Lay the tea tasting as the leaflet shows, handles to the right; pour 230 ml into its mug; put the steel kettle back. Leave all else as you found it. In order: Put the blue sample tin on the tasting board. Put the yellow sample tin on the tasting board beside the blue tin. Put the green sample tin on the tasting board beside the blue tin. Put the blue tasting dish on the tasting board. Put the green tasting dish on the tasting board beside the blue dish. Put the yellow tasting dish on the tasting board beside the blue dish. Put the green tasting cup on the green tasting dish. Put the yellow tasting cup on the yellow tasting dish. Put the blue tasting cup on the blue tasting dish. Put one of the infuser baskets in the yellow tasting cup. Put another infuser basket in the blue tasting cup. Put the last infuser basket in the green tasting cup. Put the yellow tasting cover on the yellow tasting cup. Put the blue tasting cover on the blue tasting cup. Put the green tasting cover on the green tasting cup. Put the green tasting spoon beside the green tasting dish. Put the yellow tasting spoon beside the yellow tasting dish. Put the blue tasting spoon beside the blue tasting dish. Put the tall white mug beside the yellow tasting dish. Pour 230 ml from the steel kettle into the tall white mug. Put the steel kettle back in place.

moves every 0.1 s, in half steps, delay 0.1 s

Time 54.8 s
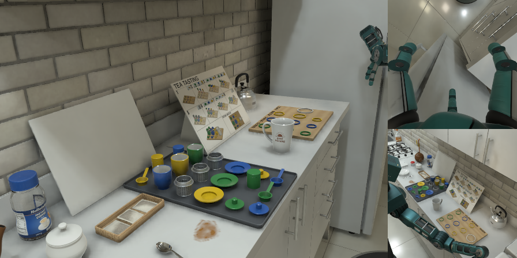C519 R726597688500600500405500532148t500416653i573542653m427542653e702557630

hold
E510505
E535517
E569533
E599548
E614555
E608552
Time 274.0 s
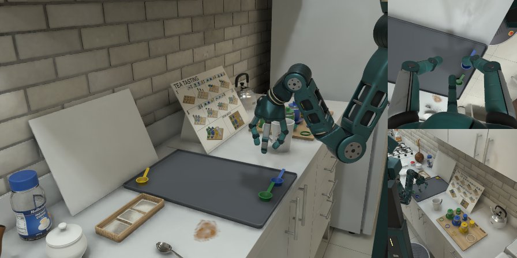C519 R548603506490599505567511426046t500469652i527516653m473516653e605600492

R493542395494480487500
R486540399496480491500
R479536406497482495500
R479532428497486499500
R484526453498492501500
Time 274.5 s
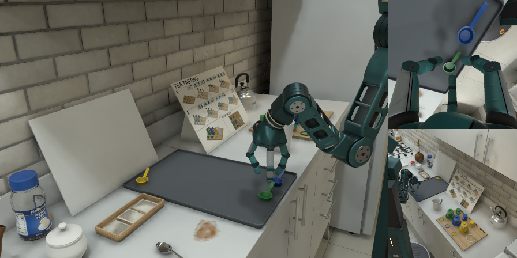C519 R544614477500600500580500440046t500469652i527516653m473516653e605599484

R490514478498496501500
R497504492
hold
R501500502
R499502503
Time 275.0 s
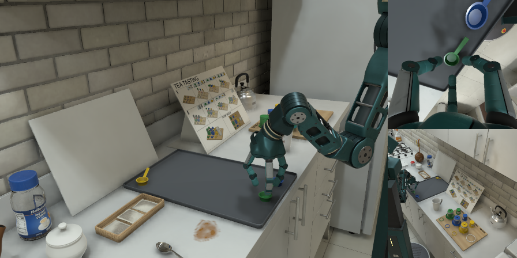C519 R542618470500600500583500444046t500469652i527516653m473516653e605599482

R499512503500498500500
R498522504500496500500
R498528504
R498526501
R500524500
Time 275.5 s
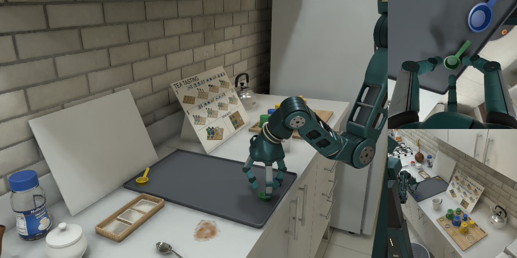C519 R541622471500600500584500445046t500469652i527516653m473516653e607600483

R500518500
R500510500
R500504500
hold
hold
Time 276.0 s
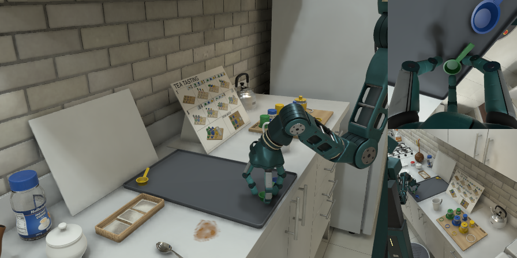C519 R541626471500600500584500445046t500469652i527516653m473516653e609601484

Rt500503500i497498500m503498500
Rt500505500i495497500m505497500
Rt500505500i495497500
Rt500505500i495497500m505497500
Rt500505500i497499499m505497499
Rt500502499i496498498m504498498
Rt500504497i492495496m508496496
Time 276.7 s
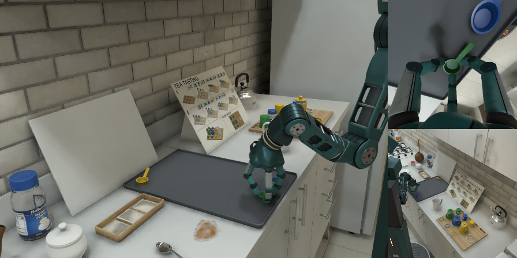C519 R541625471500600500584500445036t500474653i523513653m477513653e609601484

Rt500508497i488493495m511493495
R500498500t500509497i488493495m512493495
R501482502
R503462505
R513446527501504502500
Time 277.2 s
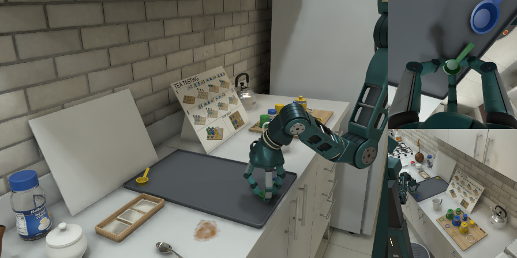C519 R542624471500600500584500445033t500475652i522513652m478513652e608601484

R524440551501508502500
R522438574502510506500
R515438588503510512500
R511440596507510517500
R510444599508514516500
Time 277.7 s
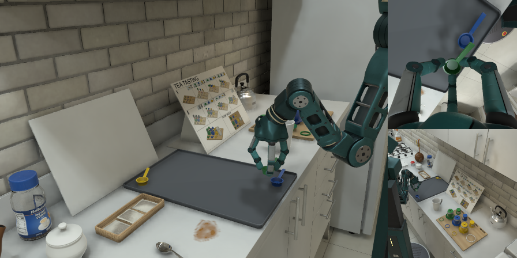C519 R546609485495600501580505440033t500475652i522513652m478513652e607600487

R513452599509516513500
R515462603511518509500
R519472605512522504500
R523478607511524498500
R529482606509526496500
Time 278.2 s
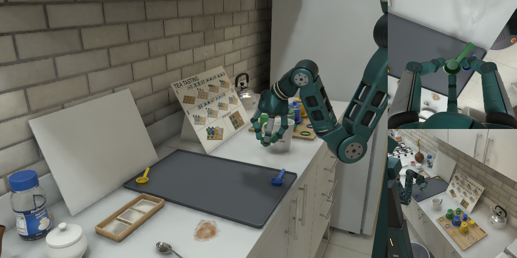C519 R550598511485598510569518430033t500475652i522513652m478512652e605600494

R532484603509526496500
R537484603509526496500
R541482602508528497500
R547484601504530499500
R552486597503530501500
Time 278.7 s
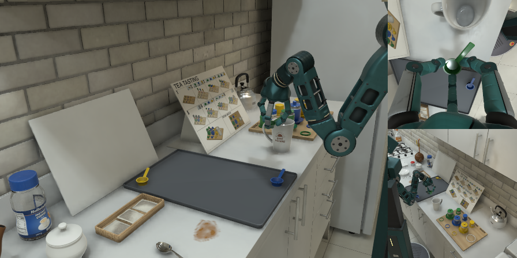C519 R559593538491598519552521417033t500475652i522513652m478512652e603599504

R558488596501530502500
R562490593501530502500
R567492590499530503500
R569494586501528504500
R574494583500528507500
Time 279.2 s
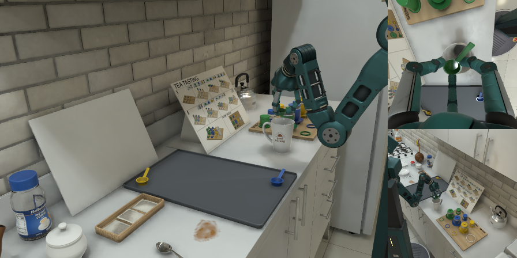C519 R575591562495598521528521406033t500475652i522513652m478512652e605597516

R577498581499528506500
R580512577492528503500
R576530572486526500500
R570552562480522499500
R563572547478520495500
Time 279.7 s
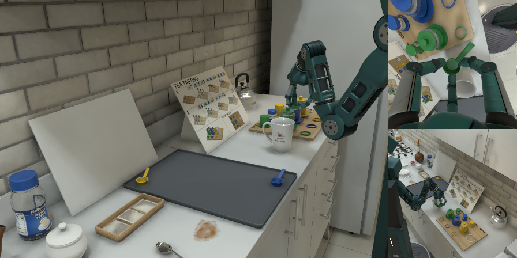C519 R594593582496599516504516401033t500475652i522513652m478512652e614596528

R545588525479514494500
R529594507483510497500
R513580498
R506558498
R500530500
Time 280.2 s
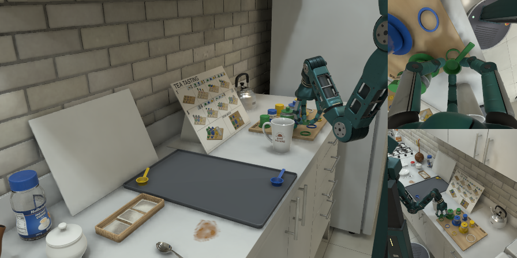C519 R605614588499600500492500400033t500475652i522513652m478512652e623599525

R500512500
R499502498500500500500
hold
hold
R500498500
hold
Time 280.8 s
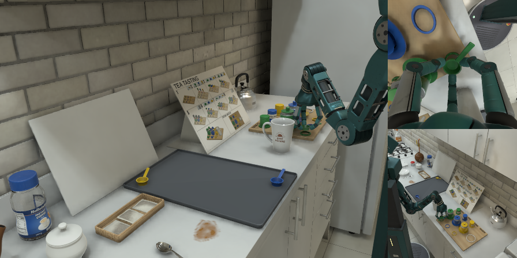C519 R605618588499600500492500400033t500475652i522513652m478512652e624600522

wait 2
R500502500501500497500
R500504500502500496500
R501506497
R501504497503500498500
R502504499502500496500
